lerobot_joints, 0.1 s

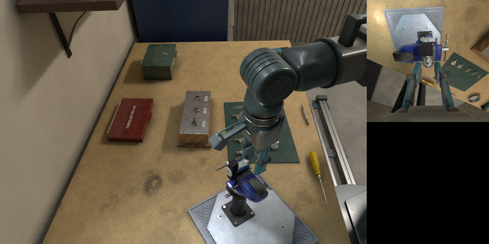R joints -21 91 44 44 0 -91 -13, 558 199 951, -1 0 -100, 57 -82 0, 30. Torso joints 679. Camera 633 573 1452, 13 -69 -71, -99 -11 -8
{"j1.pos": -21.4, "j2.pos": 91.0, "j3.pos": 43.6, "j4.pos": 43.6, "j5.pos": 0.1, "j6.pos": -91.4, "j7.pos": -13.1, "grip.pos": 32, "t1.pos": 679.1}

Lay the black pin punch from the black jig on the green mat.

{"j1.pos": -21.3, "j2.pos": 90.4, "j3.pos": 43.5, "j4.pos": 43.5, "j5.pos": 0.1, "j6.pos": -90.7, "j7.pos": -13.1, "grip.pos": 31, "t1.pos": 679.2}
